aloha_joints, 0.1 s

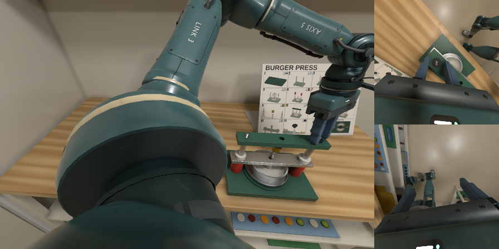R joints -9 120 31 128 -55 86 -132, 307 -281 263, 0 0 -100, 0 -100 0, 110. L joints -42 137 34 95 -47 65 -56, 486 266 191, 3 -20 -98, -99 -15 0, 36. Torso joints 424. Base. Head 72 39. Camera 55 81 483, 23 74 -64, 95 -30 0
[-0.741, 2.388, 0.593, 1.651, -0.820, 1.126, -0.979, 0.33, -0.154, 2.097, 0.537, 2.236, -0.952, 1.503, -2.311, 1.00, 0.424, 0.000, 0.000, 0.000, 1.263, 0.688]

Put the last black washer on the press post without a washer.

[-0.732, 2.389, 0.596, 1.647, -0.814, 1.139, -0.980, 0.33, -0.154, 2.097, 0.537, 2.237, -0.952, 1.503, -2.311, 1.00, 0.424, 0.000, 0.000, 0.000, 1.263, 0.688]
